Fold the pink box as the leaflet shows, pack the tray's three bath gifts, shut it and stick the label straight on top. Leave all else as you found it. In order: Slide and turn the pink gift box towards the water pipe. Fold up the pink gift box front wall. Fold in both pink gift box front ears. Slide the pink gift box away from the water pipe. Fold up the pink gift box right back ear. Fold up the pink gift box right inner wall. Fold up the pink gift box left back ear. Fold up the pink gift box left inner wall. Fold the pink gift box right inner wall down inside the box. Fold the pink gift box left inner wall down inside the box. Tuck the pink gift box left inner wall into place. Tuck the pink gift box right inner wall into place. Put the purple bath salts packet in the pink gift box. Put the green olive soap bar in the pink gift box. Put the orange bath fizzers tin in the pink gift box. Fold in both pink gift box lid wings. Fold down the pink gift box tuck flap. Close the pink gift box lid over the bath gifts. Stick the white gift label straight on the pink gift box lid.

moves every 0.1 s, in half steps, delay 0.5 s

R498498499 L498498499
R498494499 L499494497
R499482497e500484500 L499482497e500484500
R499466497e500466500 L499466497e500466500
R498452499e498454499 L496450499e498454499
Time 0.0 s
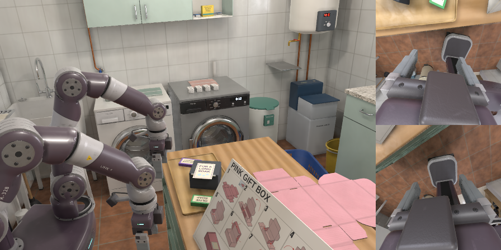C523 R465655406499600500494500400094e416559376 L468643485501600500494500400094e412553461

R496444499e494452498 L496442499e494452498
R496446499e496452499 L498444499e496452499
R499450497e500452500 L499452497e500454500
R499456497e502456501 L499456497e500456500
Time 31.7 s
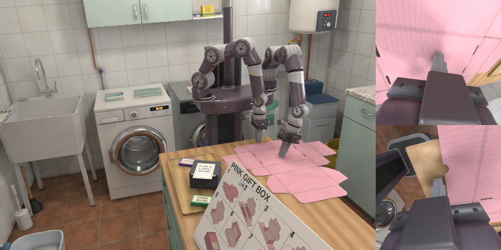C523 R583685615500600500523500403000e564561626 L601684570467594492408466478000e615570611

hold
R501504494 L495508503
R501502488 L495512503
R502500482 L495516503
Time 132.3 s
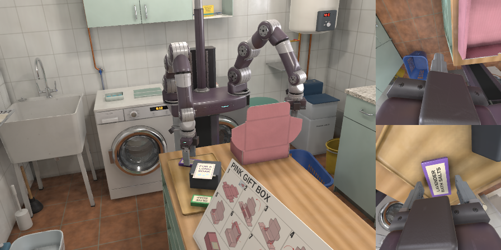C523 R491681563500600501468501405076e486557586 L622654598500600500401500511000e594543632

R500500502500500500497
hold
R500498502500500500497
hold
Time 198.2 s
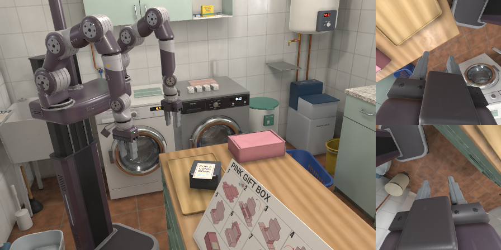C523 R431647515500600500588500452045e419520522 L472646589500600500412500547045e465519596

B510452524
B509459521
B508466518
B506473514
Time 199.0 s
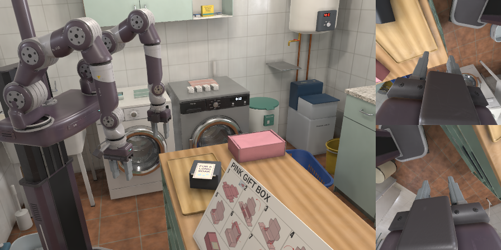C523 R432647479500600500595500468045e420520483 L461646559501600500405500532045e452519563

hold
hold
hold
hold
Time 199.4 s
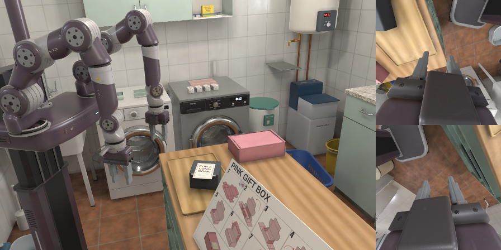C523 R433647474500600500595500470045e421520475 L460646554500600500404500529045e450519557

R472498454500518500486
R443498410500536500469e469498421 L499498496501500498500
R425498384500546500500e443500402 L511488474506496484500e500500494
R418498374500550500486e431500397 L526478447512490468500e469488434
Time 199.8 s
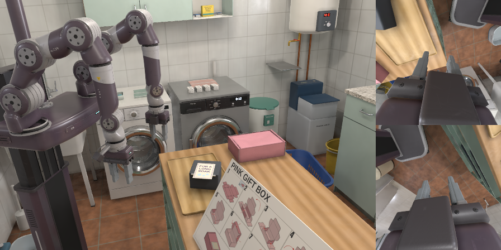C523 R433647475500600500595500470045e421520475 L460646555500600500404500529045e450519557

R417498370500552500500 L541470420515486450500e455490401
R419498369500552500500 L553468402516482439500e446504382
R426498378500548500500e432500401 L566470388511478428500e441526373
R435494388500544500500e439498409 L570474382507472421500e440554369
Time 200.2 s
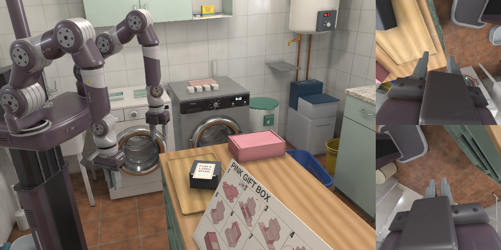C523 R426647463500600500589500455014e419520467 L461646554502600501404502529045e450519557

R446494407500536500500 L571484378499464417500
R458494427498528499500e460498441 L567494379492456413500e472560423
R476494459498516499500e479498462 L559506387480448414500e459644399
R490496486 L548516399470442417500e470662415
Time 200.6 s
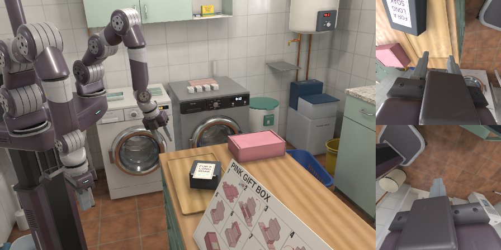C523 R410647437500600500567500426000e405520445 L470640537537592513408534520045e442518538

R499496498500502500500 L537522419463446429500
L529520440461454445500
L515512466474474468500
L505504490488492487500
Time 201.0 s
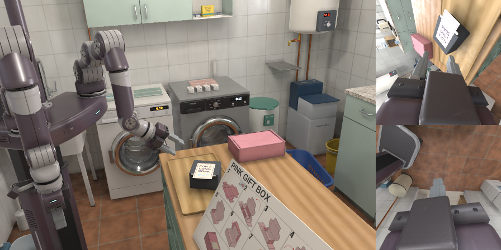C523 R399647419500600500548500412000e395520429 L485637511576559528440580496045e431533513

L501498502497500497500
hold
hold
hold
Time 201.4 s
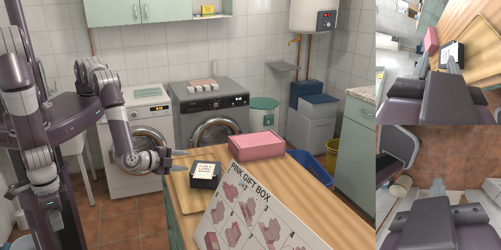C523 R399647418500600500546500411000e394520427 L491641496582532547485592464045e426564501

hold
R499498504 L501500504
L502498506
R499498504
hold
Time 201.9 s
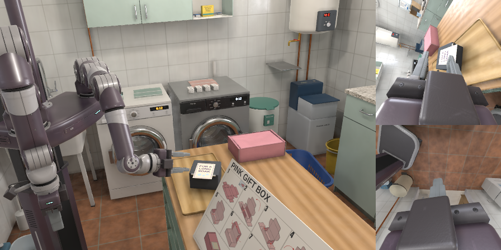C523 R399647418500600500546500411000e394520427 L492642494582530549492591459045e425567500

hold
L506524507
L513548511
L516560514
L516560514
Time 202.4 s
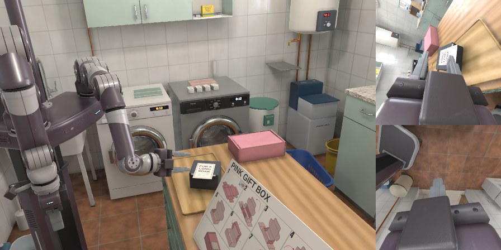C523 R399647419500600500546500411000e394520427 L492642495582530549492591459045e426567500

L517558516
L522554519
L534542524
L541530528
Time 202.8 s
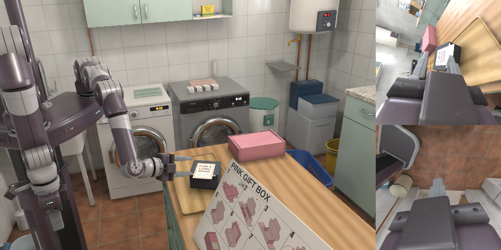C523 R399647419500600500546500411000e394520427 L494648496582530549492591459045e427573501

L541518528
L534510524498502501460
L518502513500502500460
L506494507500502500469
